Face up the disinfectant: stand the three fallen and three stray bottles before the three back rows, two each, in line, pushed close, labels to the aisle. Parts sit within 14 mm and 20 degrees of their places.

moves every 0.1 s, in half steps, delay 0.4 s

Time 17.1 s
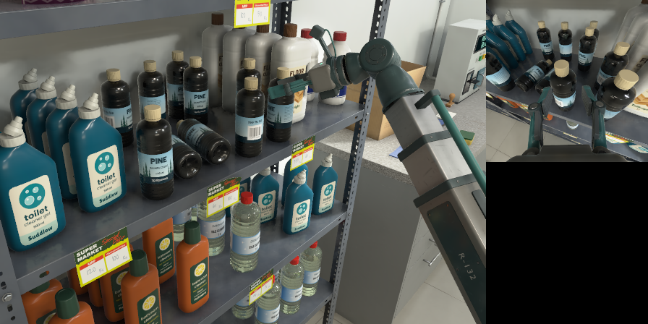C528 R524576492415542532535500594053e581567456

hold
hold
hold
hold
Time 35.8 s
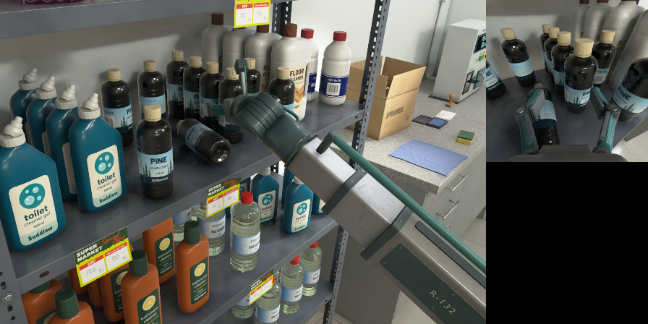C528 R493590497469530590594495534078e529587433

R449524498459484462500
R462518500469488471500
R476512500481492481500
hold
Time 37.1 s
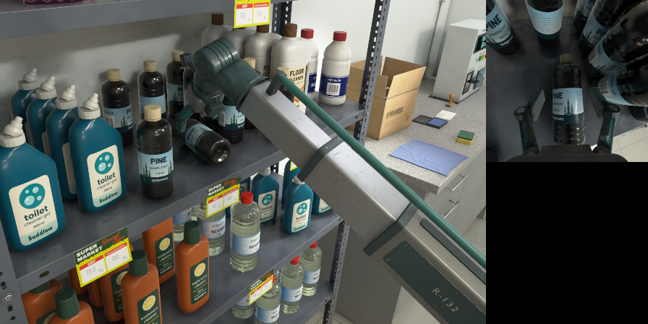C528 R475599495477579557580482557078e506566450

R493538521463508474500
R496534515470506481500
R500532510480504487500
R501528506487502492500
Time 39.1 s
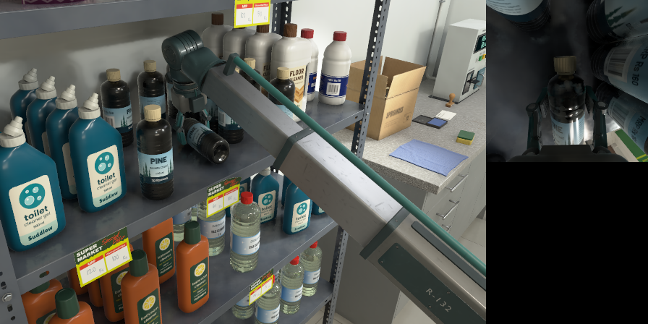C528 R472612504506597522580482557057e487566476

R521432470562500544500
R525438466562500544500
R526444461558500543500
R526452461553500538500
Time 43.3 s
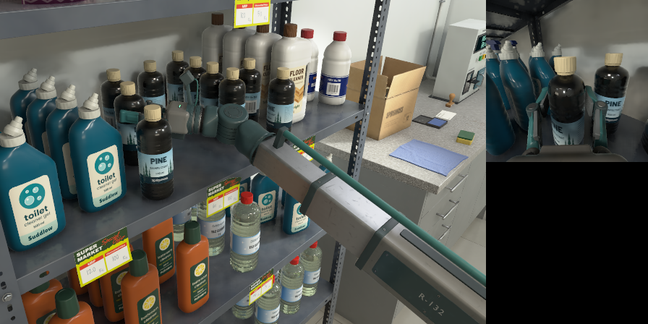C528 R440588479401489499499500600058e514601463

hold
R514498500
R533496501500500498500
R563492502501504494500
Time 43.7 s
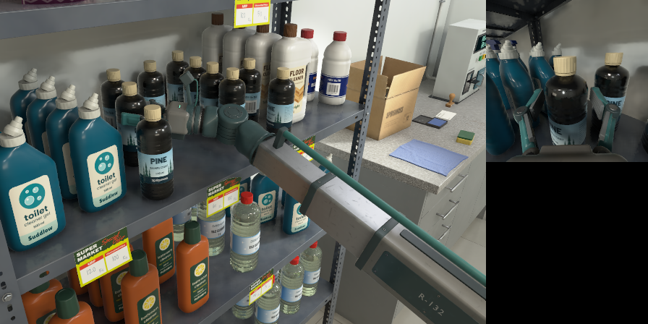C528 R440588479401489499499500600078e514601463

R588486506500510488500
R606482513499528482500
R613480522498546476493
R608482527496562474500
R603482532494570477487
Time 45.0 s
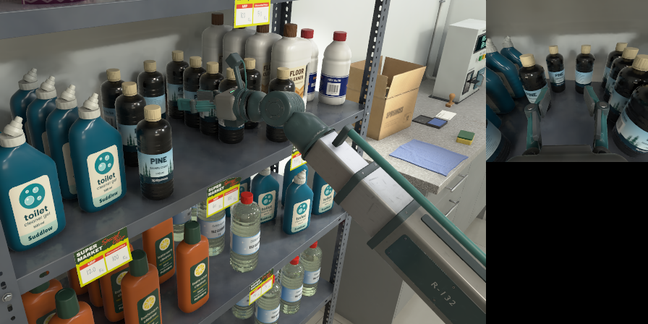C528 R476583487418515556557500582058e539587441

R592480531483586493500
R592482529481584493500
R592482527481584495500
R589484526479584497500
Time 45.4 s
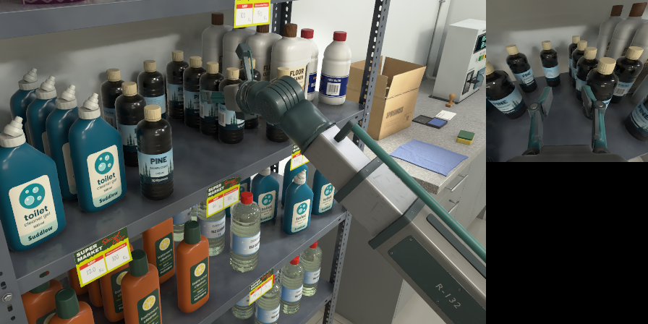C528 R488581491444524579582500557052e536580433

R585484522480582499500
R578486519480578501500
R566488518484564503500
R551492514486550502500
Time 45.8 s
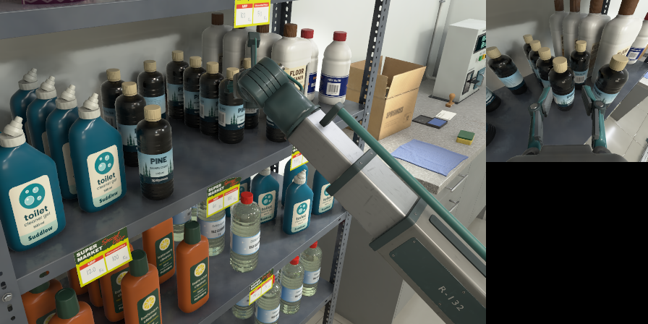C528 R502578496484534593599500517052e529572431

R532496507492532501500
hold
hold
hold
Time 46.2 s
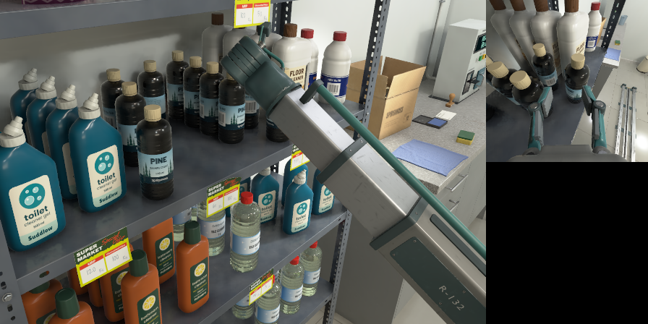C528 R516575499525544586596501472052e520564437

hold
hold
hold
R500500502
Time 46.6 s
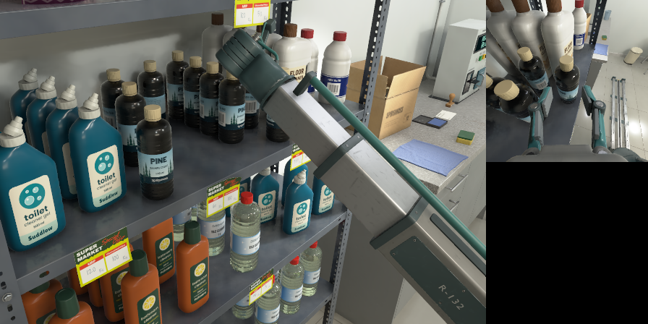C528 R519575500533547582593500462052e518562441

R498500502
hold
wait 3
R507498515511500494500
R513496532525500490500
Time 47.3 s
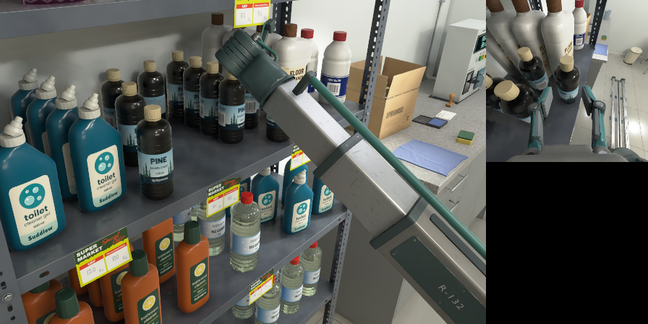C528 R519575500533547582593500462052e517562441

R524494557536500484500
R530494574540500483500
R530496574532500487500
R527500564
R520500547
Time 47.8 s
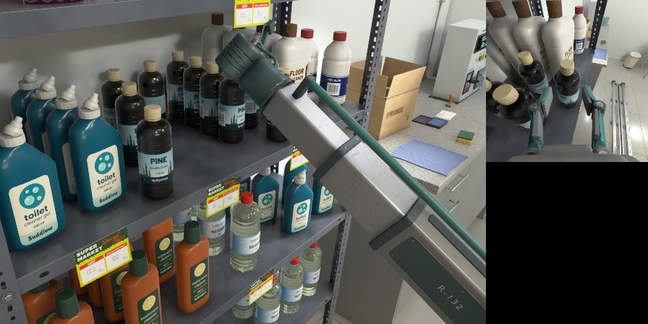C528 R520575502534542584593500462052e517564442

R514502534
R510502525
R507502517
R504500512
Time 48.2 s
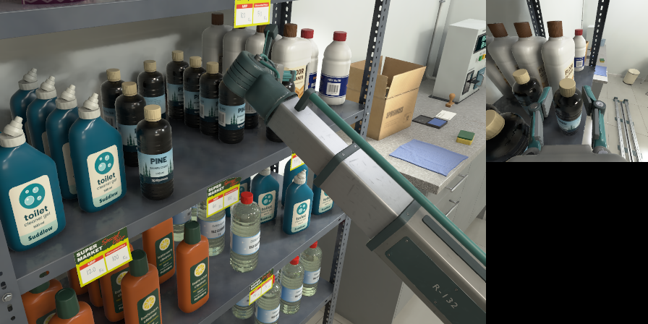C528 R525574514537523590592500462052e520572448

hold
hold
R500500500500500500460
R500500500500500500460
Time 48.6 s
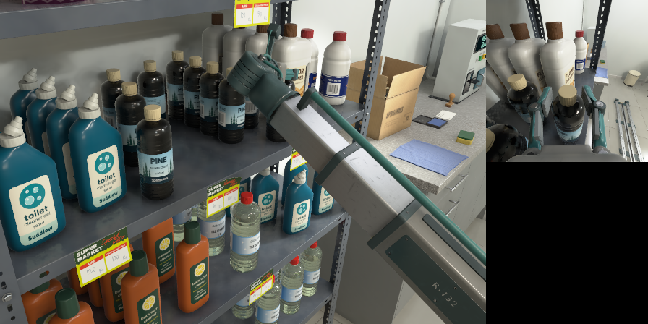C528 R526574518537523590593500462052e522573452

R500500500500500500460
hold
R500500500500500500460
R502500500500500500464
hold
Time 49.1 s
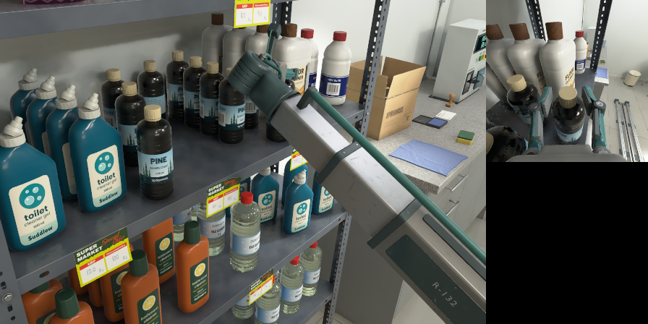C528 R526574519537523590593500462052e522573453

R500500500
R500498500
R500490500
R500480500
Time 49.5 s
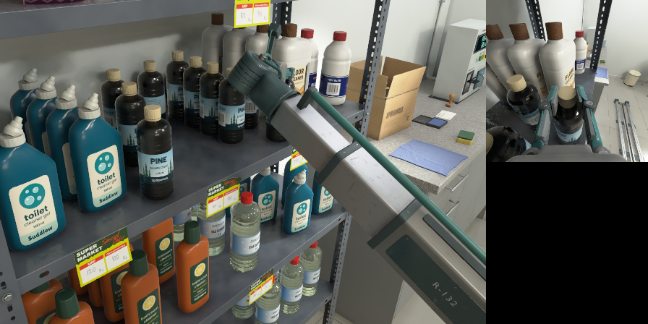C528 R527574519537523590593500462029e522573453

R500478500
hold
R500490498502500500500
hold
hold
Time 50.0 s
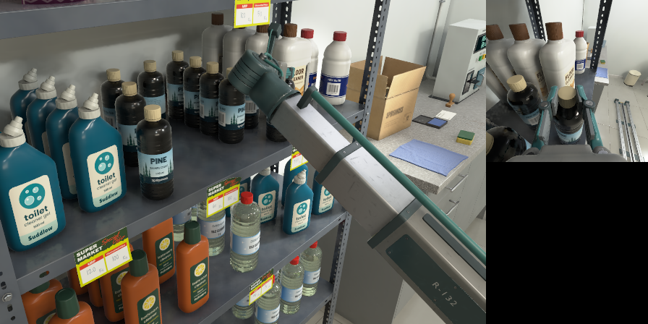C528 R526574519537523590593500462029e522572453

hold
hold
hold
R489496486498488500500
R477494469496474501500
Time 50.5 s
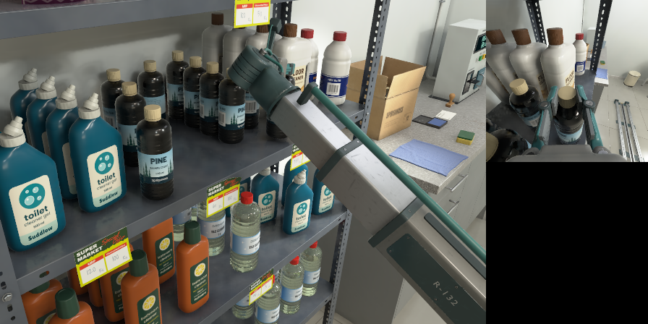C528 R526572519537523590593500462029e522571453

R457490448494454503500
R443488434492438503500
R431486426490428504500
R424486423490422502500
R421486426492420499500
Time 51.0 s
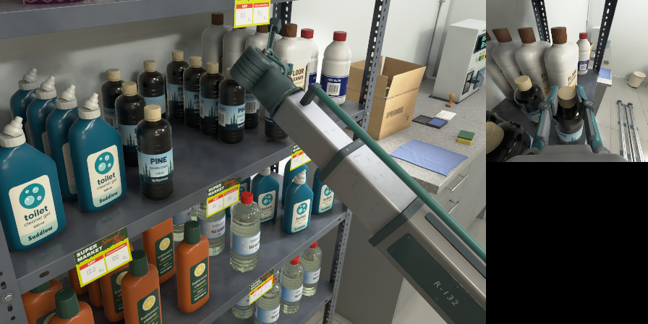C528 R524571516530524592595500469029e523570451

R416488433494418499500
R412490444496418499500
R408490456498416500500
R402492470500416502500
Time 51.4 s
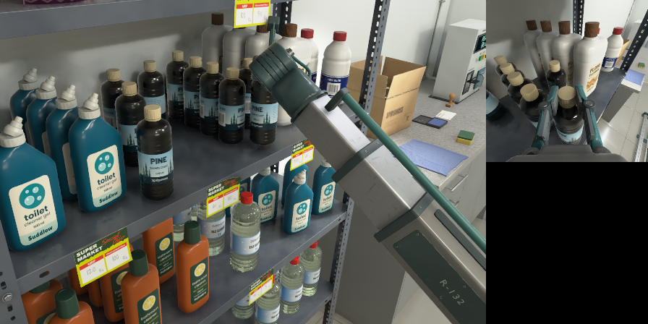C528 R515570507499529596600501500029e532567439

R396494483503416504500
R392496498505418503500
R388498508505418505500
R387500517507418507500
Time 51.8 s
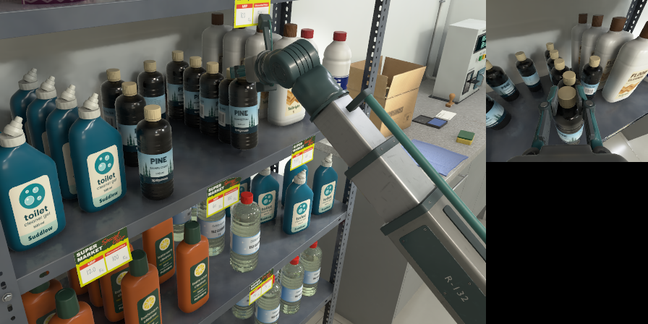C528 R500569497455532583588501548029e540565436

R389500525508420511500
R397502527506428511500
R411504527504438512500
R431506524503452508500
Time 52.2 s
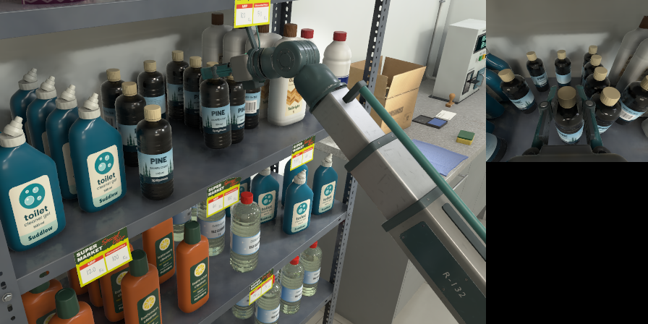C528 R483569496423530556559501581029e542566447

R448510519503464506500
R468516513503478504500
R485518509
R494516503
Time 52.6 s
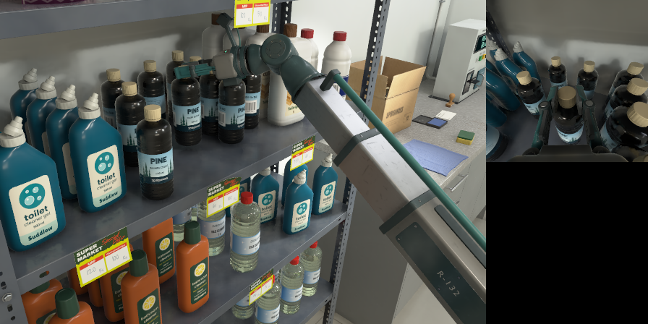C528 R467570500406525524525500597029e536568467

R500514500
hold
hold
hold
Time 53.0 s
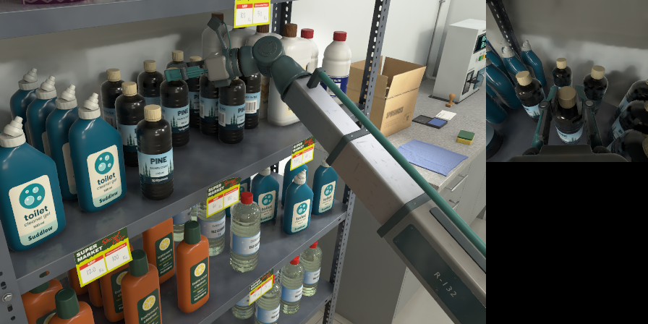C528 R462573502403523513513499599029e531571477

hold
R500502500498500500521
hold
hold
hold
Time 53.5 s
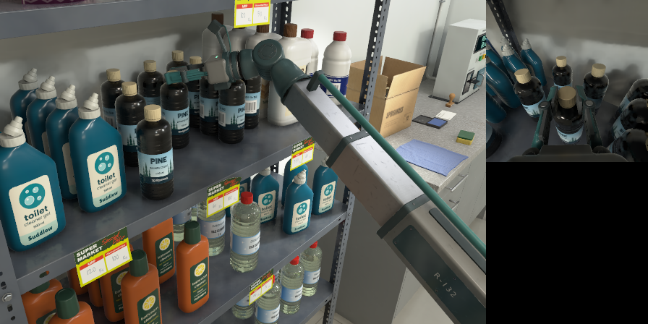C528 R462574502403522513513499599029e531572478

hold
hold
hold
hold
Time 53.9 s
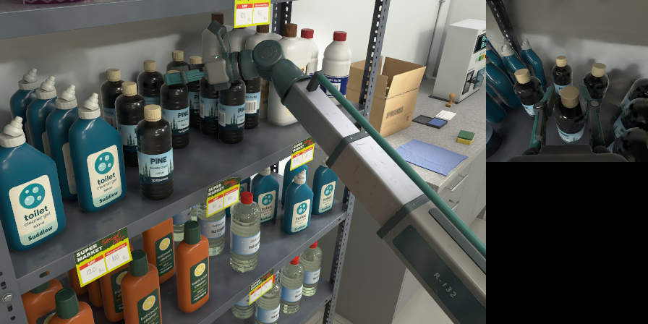C528 R462574502403522513513500599047e531573478

R512498498
R526496496
R550490494502502498500
R572482492502506498500
R593470497501516494500
R610460506500526490493
R621458521498534486500
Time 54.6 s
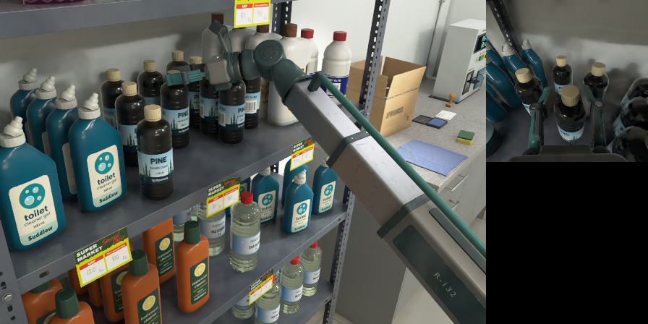C528 R462574502403522513513500599050e532573478

R626464536497540484489
R626480550495540483500
R624494561493542483500
R621512569491542483500
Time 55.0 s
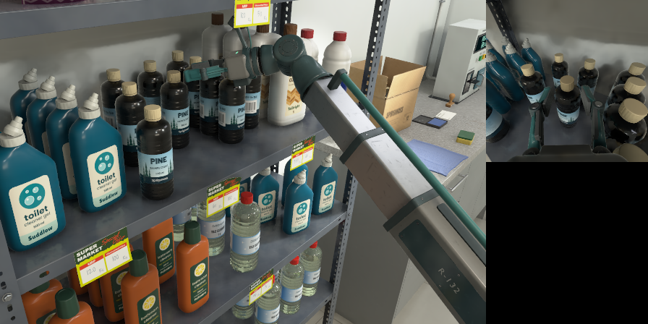C528 R476570502405525519519499598050e543568473

R616524574489542484500
R607534573489540486500
R597538571490536487500
R579536560492530489500
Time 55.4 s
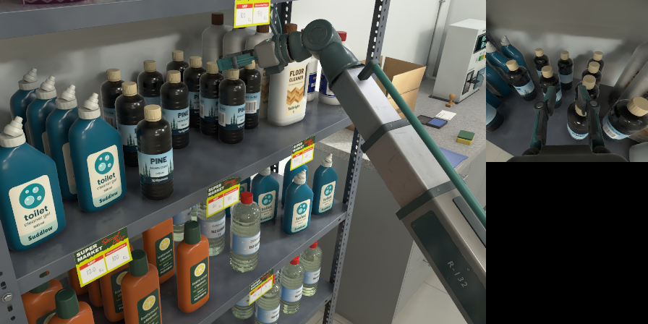C528 R495566508413533537539499592039e556561469

R560530547492524491500
R535520529
R517510515
hold
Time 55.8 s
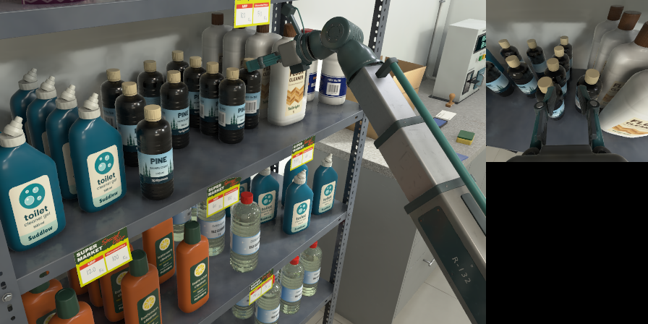C528 R513570519426542552558500582039e565560471

hold
hold
hold
R484498515
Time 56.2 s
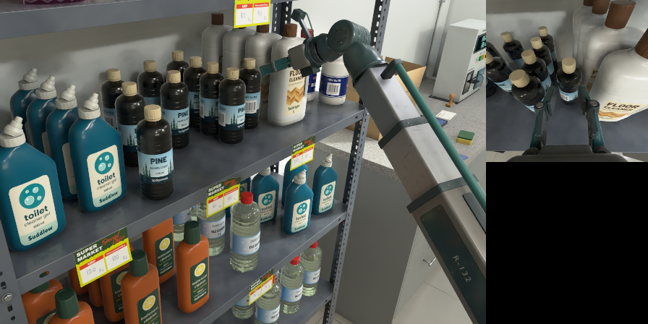C528 R520574525433547558566500575039e568562473

R467496532502498502500
R449498549502496502500
R440500555
R443500550500498502500
R452500540
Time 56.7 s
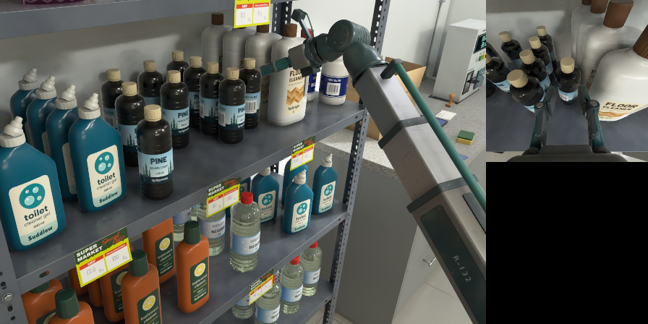C528 R520574526434547558566500575039e568561474

R464502530
R473502521
R482500515
R487500510
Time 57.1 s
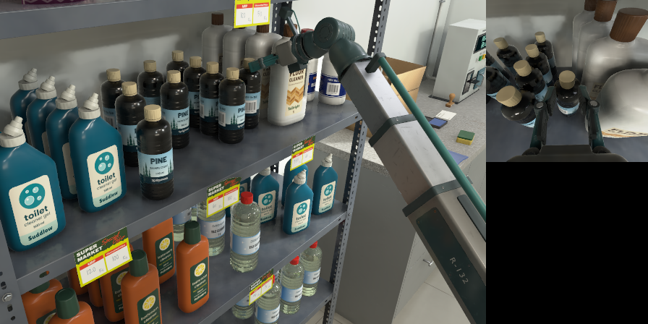C528 R512574533432546558565500576039e561561482

R493500507
hold
hold
R500500500500500500461
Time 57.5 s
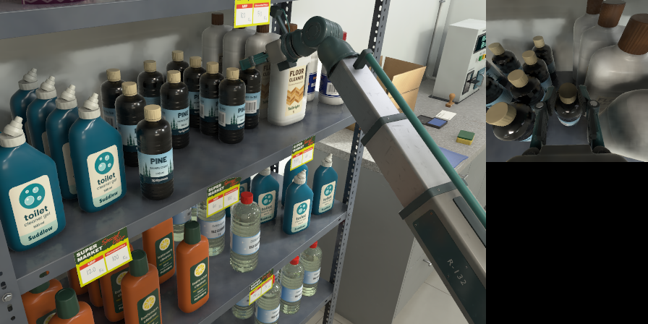C528 R507574537432546558565500576039e556561486

hold
R500500500
hold
hold
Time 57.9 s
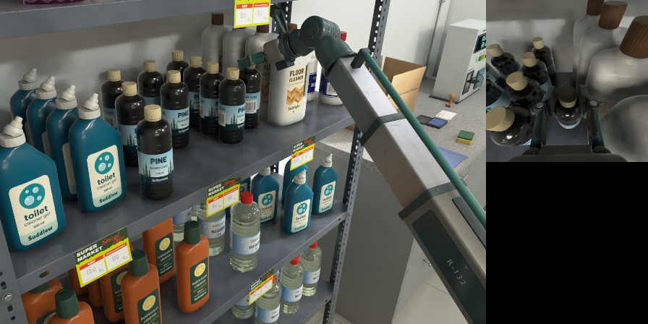C528 R506574538432545558565500576039e555561487

hold
R500494500
R498484500
R500480500
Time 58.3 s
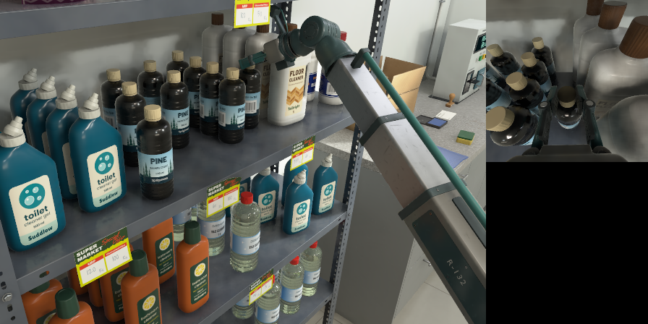C528 R506574538432545558565500576029e555561487

R500480500
R502486498
R502490498
hold
hold
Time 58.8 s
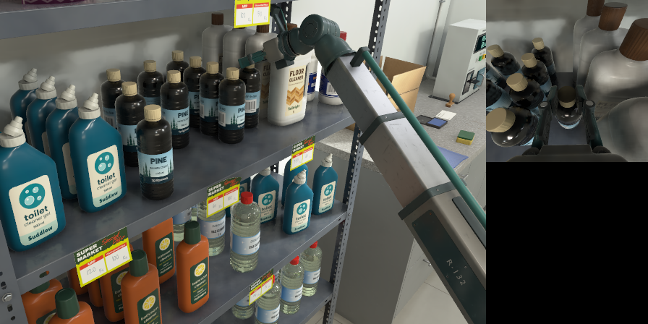C528 R506573539432546557565500576029e555560487

hold
hold
hold
hold
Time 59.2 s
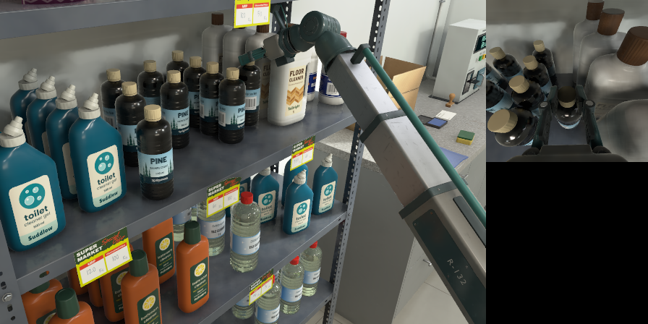C528 R506572539432546557565500576029e555559487

hold
R509494482504510499500
R516492465506522497500
R526492435509538492500
R532490414511552490500
R534490399510562488500
R531488392510568488500
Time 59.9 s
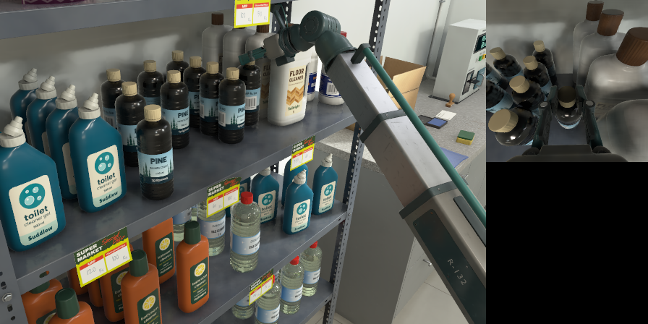C528 R506572538433546558565500576029e555558486

R520488387508570489500
R506490388509572490500
R486492391509572494500
R467494398510570498500
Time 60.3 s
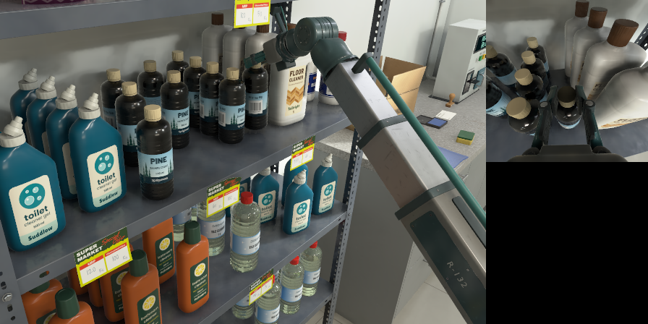C528 R510571529447546572579494562029e551559468

R446498408510568500500
R428500419511566504500
R412502431511562506500
R399504444511560508500
